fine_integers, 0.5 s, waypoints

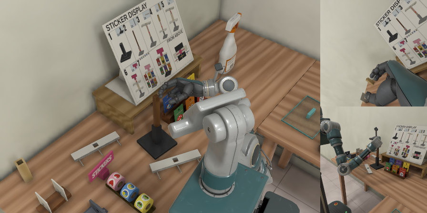R 377 -340 334, 31 94 -11, 95 -31 -1, 37, tips 15 21 125, 24 73 126, 6 73 126, -10 40 66, -22 39 60. Base. Camera -71 430 1209, 37 -59 -72, -85 -52 -1
37690,-34005,33408,-15378,-11032,-13607,3724,1518,2071,12454,2399,7295,12582,614,7294,12553,-1001,3988,6600,-2150,3926,5951,0,0,0

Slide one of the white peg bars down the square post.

37672,-34070,33418,-15373,-11013,-13618,3706,1533,2144,12452,2396,7301,12580,610,7224,12551,-1005,3980,6600,-2064,3881,5975,-59,13500,56
